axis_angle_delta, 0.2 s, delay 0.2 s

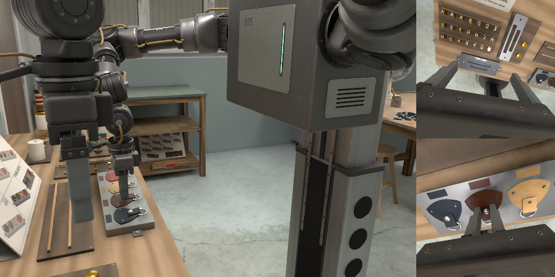R 419 -216 35, 0 0 -100, -4 -100 0, 19. L 535 249 273, 0 0 -100, 0 -100 0, 110. Base. Camera 539 655 450, -38 -88 -29, -92 39 1

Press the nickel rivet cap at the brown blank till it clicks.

right position: -0.1 0.0 0.7; rotation: 0.19 -0.96 0.22 0.1
left position: 0.0 0.0 0.0
base: 0.0 0.0 0.0
